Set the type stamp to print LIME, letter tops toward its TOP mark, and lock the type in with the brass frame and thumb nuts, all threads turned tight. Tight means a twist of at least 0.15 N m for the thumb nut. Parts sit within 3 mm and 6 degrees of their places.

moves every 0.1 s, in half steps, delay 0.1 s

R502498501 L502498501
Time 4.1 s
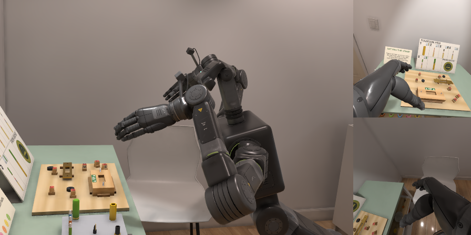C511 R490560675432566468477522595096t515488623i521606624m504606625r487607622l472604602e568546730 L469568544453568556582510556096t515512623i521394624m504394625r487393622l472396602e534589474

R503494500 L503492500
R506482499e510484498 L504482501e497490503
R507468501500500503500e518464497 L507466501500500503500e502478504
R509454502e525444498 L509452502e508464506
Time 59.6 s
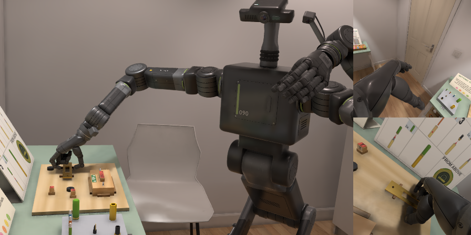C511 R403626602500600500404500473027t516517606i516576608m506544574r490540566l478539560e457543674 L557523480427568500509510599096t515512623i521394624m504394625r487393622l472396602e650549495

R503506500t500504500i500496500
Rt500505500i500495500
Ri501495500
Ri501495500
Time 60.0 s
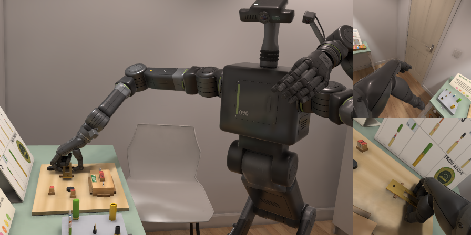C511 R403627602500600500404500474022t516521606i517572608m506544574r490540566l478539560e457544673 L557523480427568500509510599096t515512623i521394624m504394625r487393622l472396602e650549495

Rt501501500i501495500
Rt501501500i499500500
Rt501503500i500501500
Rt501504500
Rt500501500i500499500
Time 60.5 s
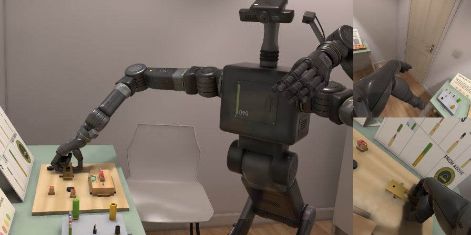C511 R403627602500600500404500474018t517524607i517570608m506544574r490540566l478539560e457544673 L557523480427568500509510599096t515512623i521394624m504394625r487393622l472396602e650549495

Rt500502499i501496499m500500499l500500499
Rt500504498i501494498m500500497r500500497l501500497
Rt500506498i501493497
R500496500m500500497r500500497l501501497
R501490498t501507498i501493498m500500497r500500497l501501497
R501480498m500500497
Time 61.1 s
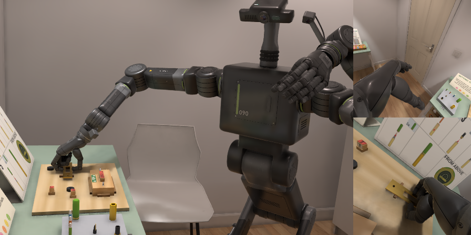C511 R403627602500600500404500474015t517526606i517568607m506544571r490540563l479539557e457544673 L557523480427568500509510599096t515512623i521394624m504394625r487393622l472396602e650549495

R501464498m500500497r500500497l500500498
R504448498m500500497r500501497l500500498
R513436490
R532436477t500506498m500500497r500501498l500501498
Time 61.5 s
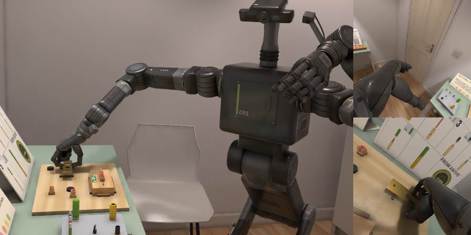C511 R403622602500600500404500474015t518526606i517567608m506544567r490540559l479540554e458542675 L557523480427568500509510599096t515512623i521394624m504394625r487393622l472396602e650549495

R553452461
R574472445
R595488426m500501498r499501499l500501499
R607494417e472510449
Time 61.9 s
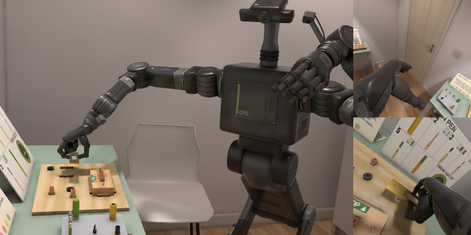C511 R412613596500600500404500474015t518526607i517567608m506544564r490541557l479541552e458542675 L557523481427568500509510599096t515512623i521394624m504394625r487393622l472396602e650549495

R611500416e468508435
R601500422r500502499
R580506441
R554512459
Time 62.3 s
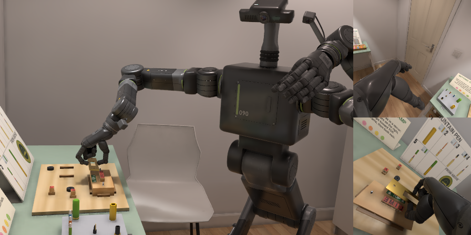C511 R432612580500600500404500474015t518526607i517567608m506545563r490542556l478542551e452544664 L557523480427568500509510599096t515512623i521394624m504394625r487393622l472396602e650549495

R529522480
R511524493
R502518501
hold
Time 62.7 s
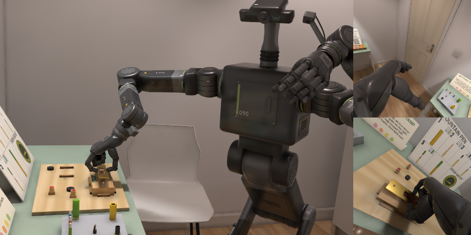C511 R440616575500600500404500474015t518526607i517567608m506545563r490543556l478542551e450546657 L557523480427568500509510599096t515512623i521394624m504394625r487393622l472396602e650549495

hold
hold
R499498502509500495500
R499498502519500490500
R497500500516500490500
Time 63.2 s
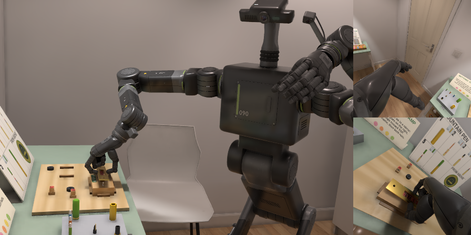C511 R440617575501600502404501474015t518526607i517567608m506545563r490543556l478542551e450547656 L557523480427568500509510599096t515512623i521394624m504394625r487393622l472396602e650549495

R500502500
hold
R502502501
R502506501
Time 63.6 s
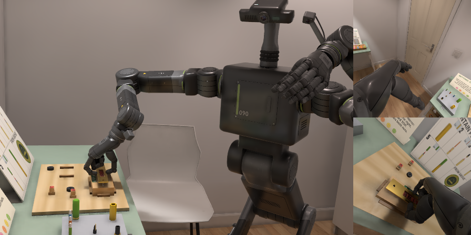C511 R439618576505599509404508474015t518526607i517567608m506545563r490543556l478542551e450547654 L557523480427568500509510599096t515512623i521394624m504394625r487393622l472396602e650549495

R502508501499500502500
R503508500495500503500
R502508501491500505500
R502508501489500507500
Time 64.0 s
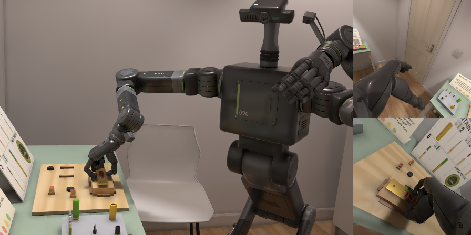C511 R439620576504600508404506474015t518526607i517567608m506545563r490543556l478542551e450547654 L557523480427568500509510599096t515512623i521394624m504394625r487393622l472396602e650549495

R500504503488500508500
R502500501491500505500
hold
Rt500508497i501493498
